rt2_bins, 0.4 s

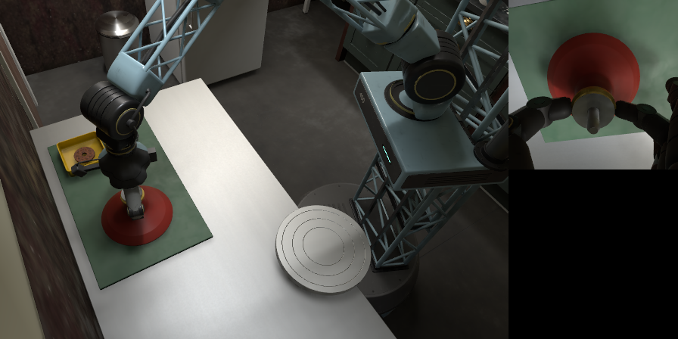R 792 176 92, 2 1 -100, 20 -98 0, 48, tips 0 -37 160, 30 100 175, 0 35 162, -30 100 175. Camera 649 718 892, -15 -59 -79, -99 14 8

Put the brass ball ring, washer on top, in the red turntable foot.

0 129 128 131 128 128 128 173 128 125 130 128 128 128 128 134 131 128 128 128
